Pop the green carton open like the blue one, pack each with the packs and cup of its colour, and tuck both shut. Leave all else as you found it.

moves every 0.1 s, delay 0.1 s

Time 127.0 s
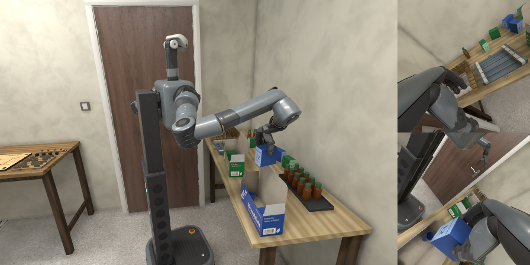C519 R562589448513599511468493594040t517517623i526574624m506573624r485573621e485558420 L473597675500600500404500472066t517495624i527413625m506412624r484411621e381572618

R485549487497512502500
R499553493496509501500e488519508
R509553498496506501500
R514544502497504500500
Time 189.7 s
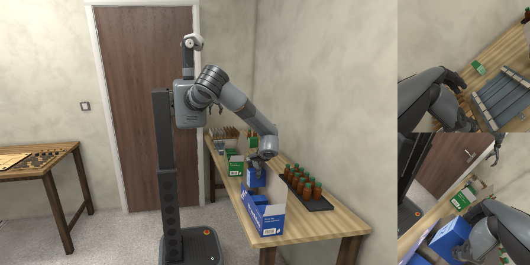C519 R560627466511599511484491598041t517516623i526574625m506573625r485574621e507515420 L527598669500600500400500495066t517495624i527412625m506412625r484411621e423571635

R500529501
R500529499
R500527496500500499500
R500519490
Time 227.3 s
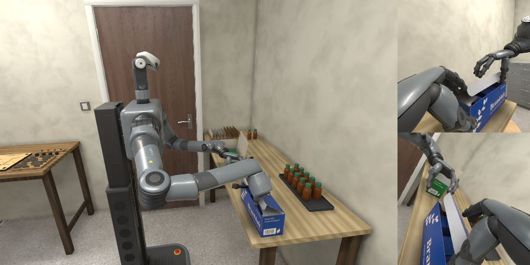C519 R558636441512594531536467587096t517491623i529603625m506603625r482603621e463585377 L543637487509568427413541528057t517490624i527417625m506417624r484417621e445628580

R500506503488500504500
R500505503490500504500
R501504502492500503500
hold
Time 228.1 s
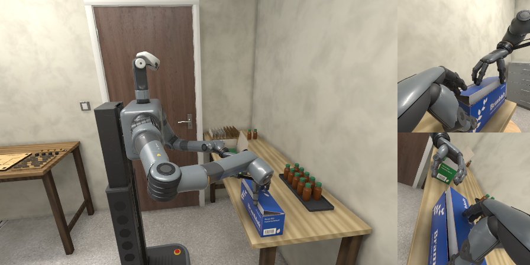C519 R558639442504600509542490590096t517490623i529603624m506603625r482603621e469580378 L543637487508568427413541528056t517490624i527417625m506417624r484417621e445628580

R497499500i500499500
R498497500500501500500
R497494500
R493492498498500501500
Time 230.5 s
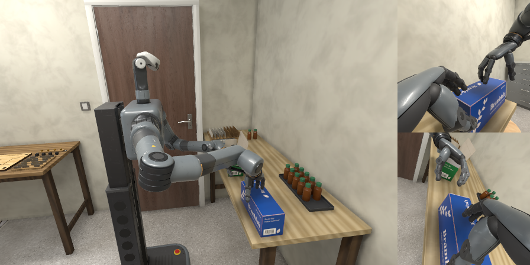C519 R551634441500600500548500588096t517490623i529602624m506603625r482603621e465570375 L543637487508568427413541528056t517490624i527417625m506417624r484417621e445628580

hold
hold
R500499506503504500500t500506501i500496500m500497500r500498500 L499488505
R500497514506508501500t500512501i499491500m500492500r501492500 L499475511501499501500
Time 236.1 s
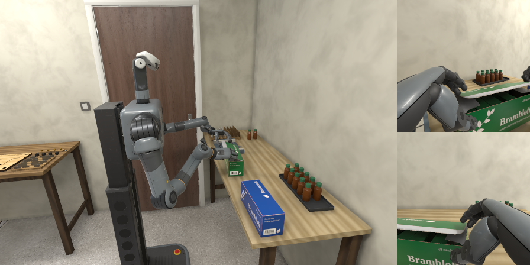C519 R537639534535571561593468483058t517510624i527584625m506584625r484585621e456634432 L538638600526566429409541505056t517490624i527417625m506417624r484417621e421612607

hold
hold
hold
hold
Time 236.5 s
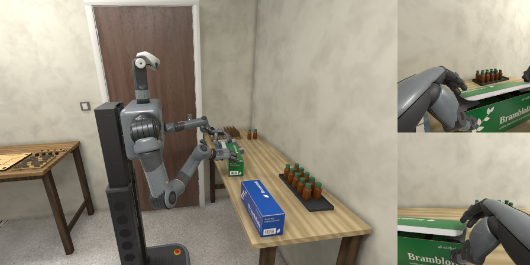C519 R537639534535571561593468483058t517510623i527584625m506584625r484585621e455634432 L537639601526566429409541505056t517490624i527417625m506417624r484417621e421612607

hold
R498498486 L497498511t500504500i500496500m500496500r500496500
R496497473 L495497521t500510500i501490500m500490500r499490500
R496496467 L495495523t500515500i501486500m500485500r499486500
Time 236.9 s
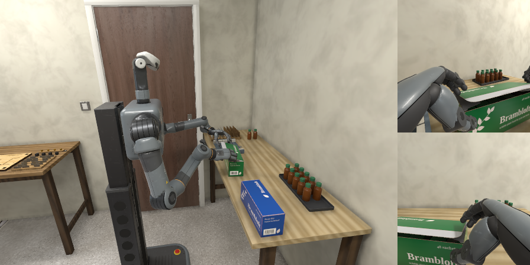C519 R536639531535571561593468483058t517510624i527584625m506584625r484585621e454633430 L537639603525566429409541505058t517490624i527416625m506416624r484416621e421612607

R498495469e492494473 L497493520501500499500t500516499i501485500m500484500r499487500
R499497482e497496483 L499491507503503498500m500490500r499490500
R501499494 L501488491506506497500
L503484480509508496500
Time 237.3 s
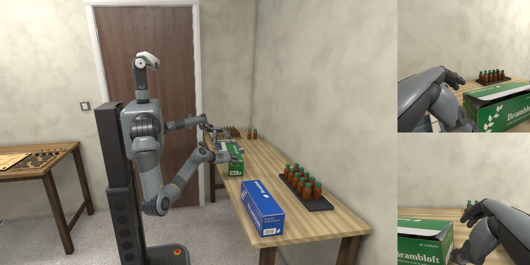C519 R535637520535571561593468483058t517510624i527584625m506584625r484585621e450631420 L536636610525567430410542508094t517508623i529397625m506398625r483400621e423610609

R500500500 L503480474512510495500
L502479471512511494500e501491507
L502482471512512494500
L503485473512512494500
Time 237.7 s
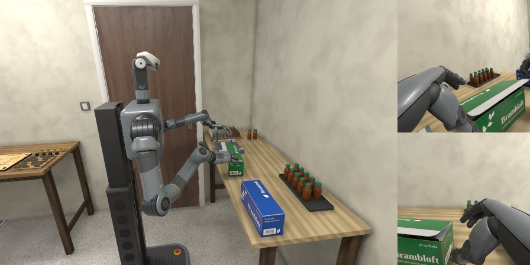C519 R535637520535571561593468483058t517510624i527584625m506584625r484585621e450631419 L536628600521576438416546527095t517510623i529399625m506397625r482397621e423607611

L503487474511512494500
L503489475511512494500
R500500500 L504491475511512494500
L504494476511512494500
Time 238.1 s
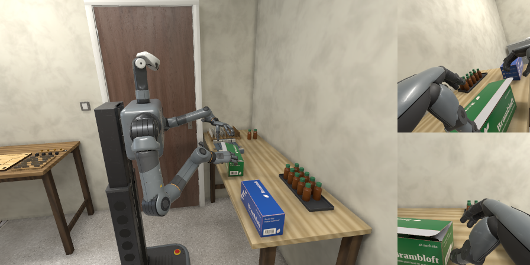C519 R535637520535571561593468483058t517510624i527584625m506584625r484585621e450631420 L537623588518584449427547550095t517510623i529399625m506397625r482397621e426605613

L505496476511512494500
L505497477511512495500
L505498479510512495500
L504499483509510495500
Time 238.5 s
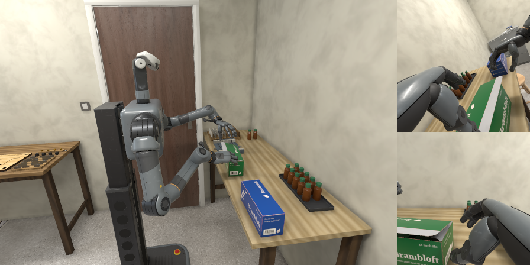C519 R535637520535571561593468483058t517510624i527584625m506584625r484585621e450631420 L539621578518590460442542570095t517510623i529399625m506397625r482397621e432604613

L503499487507507496500
L501499493504504498500
L500500498
hold
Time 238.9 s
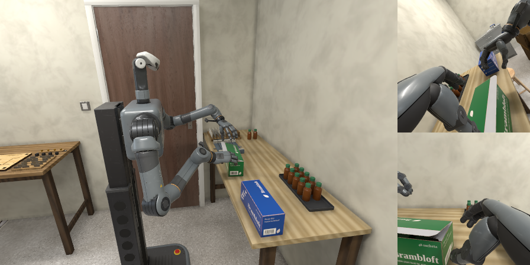C519 R535637519535571561593468483058t517510624i527584625m506584625r484585621e450631420 L541621573519593468453537580095t517510623i529399625m506397625r482397621e436603613

hold
L503511502
L506523503
L502527502
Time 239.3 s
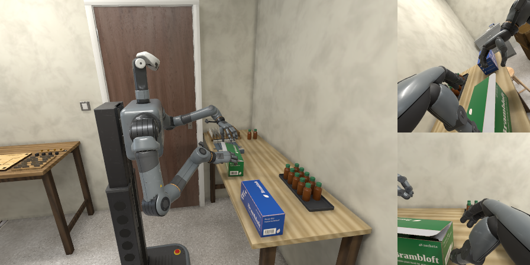C519 R535637520535571561593468483058t517510624i527584625m506584625r484585621e450631420 L541624573519593468453537580095t517510623i529399625m506397625r482397621e437603613

L495527501
L492527500
L493525500
L496522500
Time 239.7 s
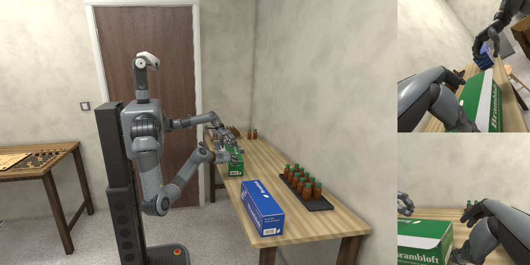C519 R535637520535571561593468483058t517510624i527584625m506584625r484585621e450631420 L540636574519593468453537580095t517510623i529399625m506397625r482397621e435607610

L498521499e497504498
L499520499e499503498
L500517500
L500510500t500499500
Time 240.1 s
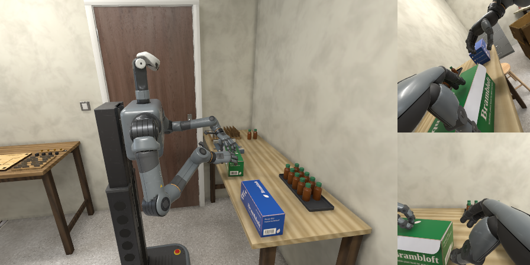C519 R535637520535571561593468483058t517510624i527584625m506584625r484585621e450632420 L539645574519593468453537580095t517510623i529399625m506397625r482397621e433609609

hold
L501494500
L503487500500500500500
L505483500
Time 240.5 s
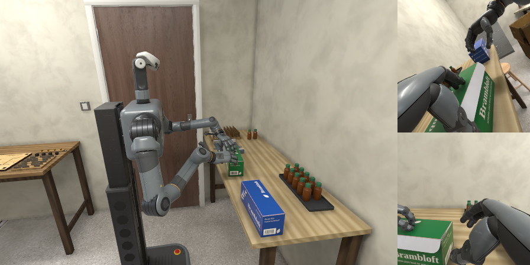C519 R535637520535571561593468483058t517510624i527584625m506584625r484585621e450631420 L539645574519593468453537580095t517509623i529398625m506397625r482397621e433610609

L505484500
L506484500
L507486500
L508489500
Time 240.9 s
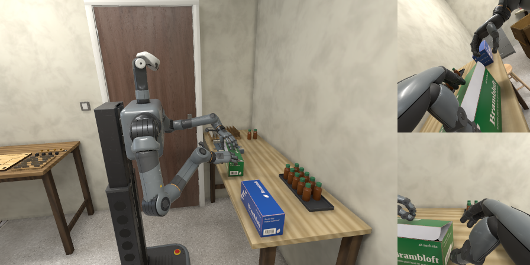C519 R535637520535571561593468483058t517510624i527584625m506584625r484585621e450631420 L542638574519593468453537580095t517509623i529399625m506397625r482397621e435608610

L509494500501500501500
L507500498506500504500
L504505496512500507500
L503507496513500507500
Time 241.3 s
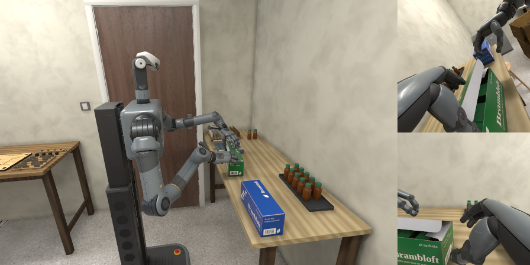C519 R535637520535571561593468483058t517510624i527584625m506584625r484585621e450631420 L545636573515595474452530582095t517509623i529399625m506397625r482397621e440606610

L502506497511500506500
L500505497509500506500
L500504498508500505500t499500500
L501503499
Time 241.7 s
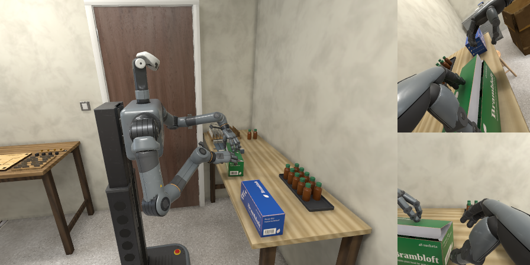C519 R535637520535571561593468483058t517510624i527584625m506584625r484585621e450631420 L545639573506599489449512585095t518509623i529398625m506397625r482397621e445602612

hold
L498501499500496500500i500499499
L496500498500492500500
L496500498501493500500i500498499
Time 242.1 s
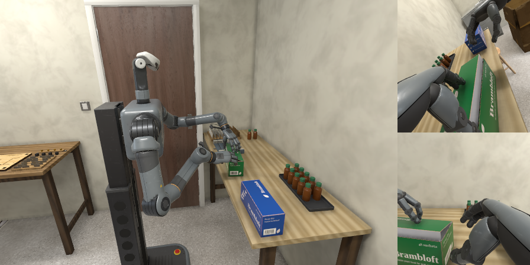C519 R535637520535571561593468483058t517510624i527584625m506584625r484585621e450631420 L545639572505600492446510583095t517510623i529399625m506397625r482397621e445602612

L498500499501496500500i500497499
L498498500i500496499
L497494501
L493491501502500501500
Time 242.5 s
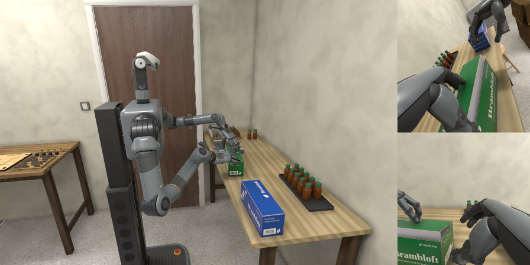C519 R535637520535571561593468483058t517510624i527584625m506584625r484585621e450631420 L543639572505600493441509580096t517509623i529398625m506397625r482397621e442602613

L488491501503500502500i500499500
L487493500504500503500i500501500
L489495500504500503500
L494498499502500502500
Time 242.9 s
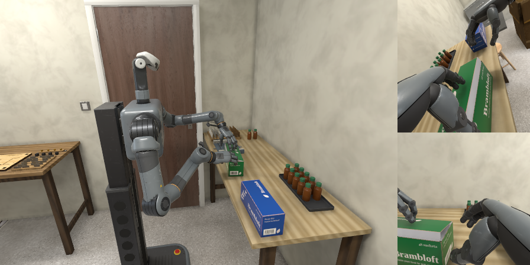C519 R535637520535571561593468483058t517510624i527584625m506584625r484585621e450631420 L539635573503600498441503581096t517509623i529397624m506397625r482397621e440599615

L498499500
L500500500500500501500
L500500500
L500501500
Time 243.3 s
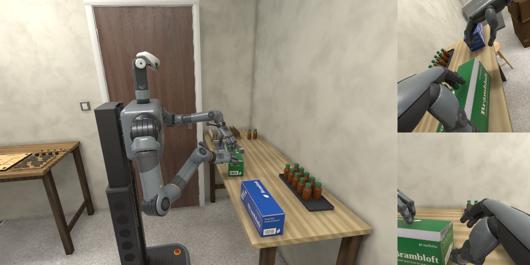C519 R535637520535571561593468483058t517510624i527584625m506584625r484585621e450631420 L538635573501600499441502581096t517509623i529397624m506397625r482397621e439598615

L499509500501500500500
L498517499501500501500
L499516499501500501500
L500512500
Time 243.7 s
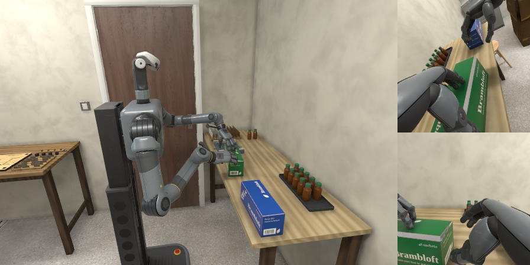C519 R535637520535571561593468483058t517510624i527584625m506584625r484585621e450631420 L537640573500600500441500581096t517509623i529397624m506397625r482397621e439599615

L500507500
L499502500
L500494500
L500485501
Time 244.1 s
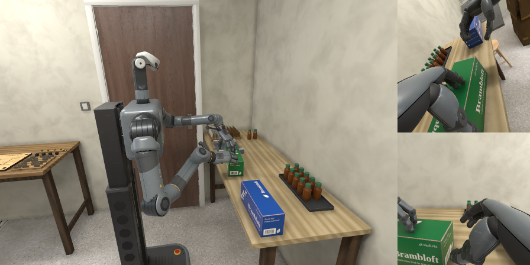C519 R535637520535571561593468483058t517510624i527584625m506584625r484585621e450631420 L537641572500600500441500581096t517509623i529397624m506397624r482397621e439600614

L500479500
L499479499
L500487500
hold
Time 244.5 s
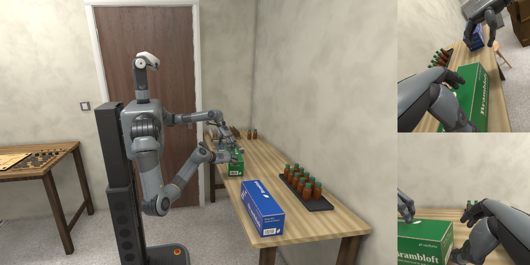C519 R535637520535571561593468483058t517510624i527584625m506584625r484585621e450632420 L537633573500600500441500581096t517509623i529397624m506397625r482397621e440598616

L500500500
hold
R499498498t500497500i500503500m500502500r500502500 L498498500
R493487491496497500500t500491500i501508500m500508500r499508500 L487488501
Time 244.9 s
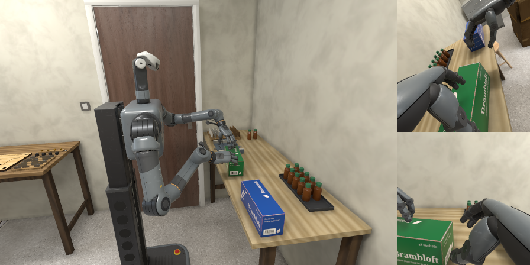C519 R535637520535571561593468483058t517510624i527584625m506584625r484585621e450631420 L537633573500600500441500581096t517509623i529397624m506397625r482397621e440597616

R488475485492493500500t500486500i501513500m500513500r499513500 L474478502
R487470482490491501500t500484500i501513501m500516500r499515500e519486475 L468474503
R488472482489491502500e522484476 L468473503
R489474485489491502500i500505499e522484481 L469473504
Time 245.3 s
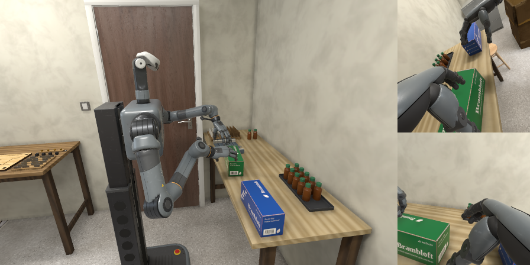C519 R530627513528578555595468496090t517493624i528599625m506600625r483600622e454628412 L526623574500600500441500581096t517509623i529397624m506397625r482397621e432593619

R491477487490492502500e520485485 L472476504
R494486492494495502500i500502500 L482486502
R498495498498498501500
L500499500
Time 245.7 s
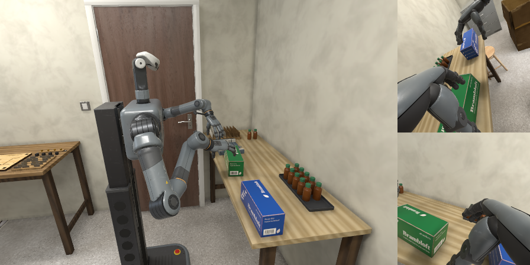C519 R526620508521585548595471509096t517491623i529603624m506603625r482602622e462622405 L516615575500600500441500581096t517509623i529397624m506397625r482397621e422589621

R501501500
hold
hold
hold
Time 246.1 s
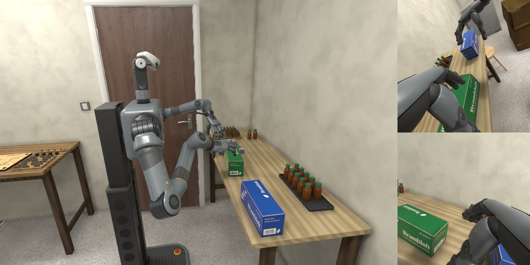C519 R527620508521585548595472509095t517491623i529603625m506603625r482602622e462622405 L517615575500600500441500581096t517509623i529397624m506397625r482397621e422589621

hold
hold
R500500499
hold
hold
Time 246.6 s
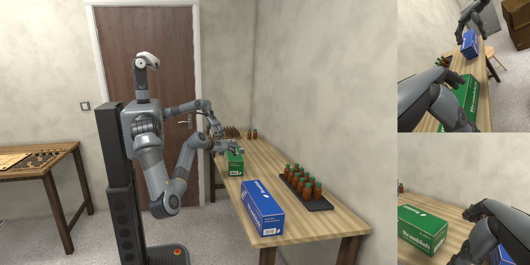C519 R527620508521585548595472509095t517491623i529603625m506603625r482602622e462622405 L517615575500600500441500581096t517509623i529397624m506397625r482397621e422589621

hold
hold
hold
hold
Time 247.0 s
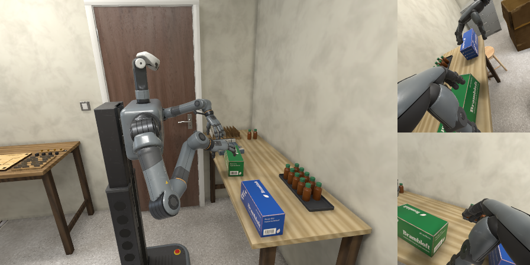C519 R526620508521585548595471509095t517491623i529603625m506603625r482602622e462622405 L517615575500600500441500581096t517509623i529397624m506397625r482397621e422589621

hold
hold
hold
hold
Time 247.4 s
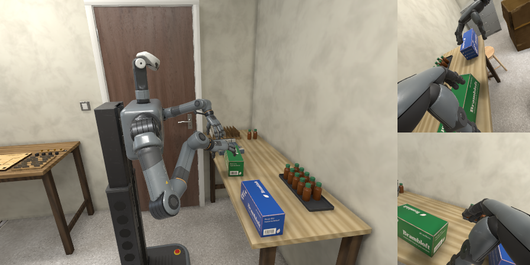C519 R526620508521585548595471509095t517491623i529603625m506603625r482602622e462622405 L517615575500600500441500581096t517509623i529397624m506397625r482397621e422589621

done
